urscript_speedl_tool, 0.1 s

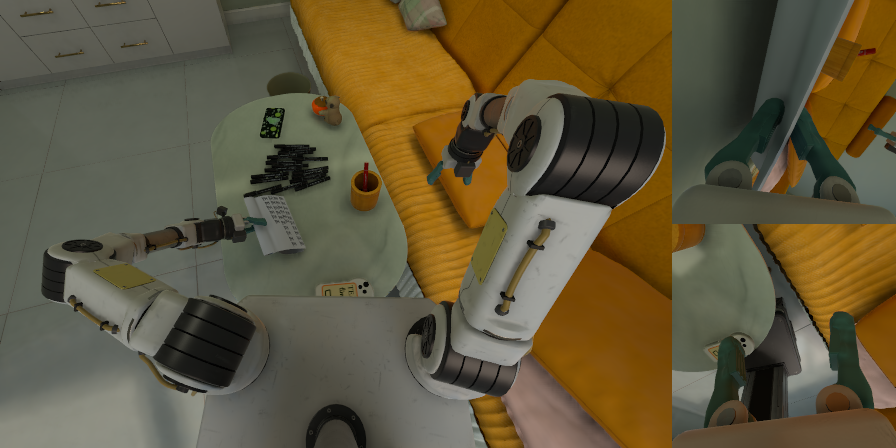R 273 567 440, 0 100 0, 100 0 -2, 72. L -228 791 440, 81 44 37, 40 -90 18, 1. Camera 1313, 0 87 49, 100 0 0

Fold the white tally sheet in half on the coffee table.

speedl(in_tool([0.000, 0.000, 0.000, 0.00, 0.00, 0.00]), a=5) # right
rq_move(0) # right
speedl(in_tool([0.001, -0.113, 0.027, 0.07, 0.03, 0.07]), a=5) # left
rq_move(255) # left
